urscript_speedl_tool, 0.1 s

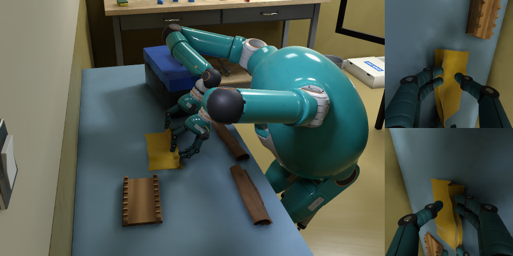R -79 745 1265, -61 79 -12, 77 62 15, 21, tips 0 -20 145, 12 18 147, -12 18 146. L -51 748 1115, -60 79 -13, -77 -62 -15, 20, tips 0 19 146, 12 -18 147, -12 -18 147. Base. Camera 788, 0 51 86, 100 0 0

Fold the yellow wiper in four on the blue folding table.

speedl(in_tool([-0.001, 0.002, -0.005, 0.00, 0.00, 0.00]), a=5) # right
rq_move(213) # right
set_thumb([0.000, 0.000, 0.000]) # right
set_index([0.000, 0.000, 0.000]) # right
set_middle([0.000, 0.000, 0.000]) # right
speedl(in_tool([0.002, -0.006, -0.012, 0.00, 0.00, 0.00]), a=5) # left
rq_move(214) # left
set_thumb([0.000, 0.000, 0.000]) # left
set_index([0.000, 0.000, 0.000]) # left
set_middle([0.000, 0.000, 0.000]) # left
set_base([0.000, 0.000, 0.00])
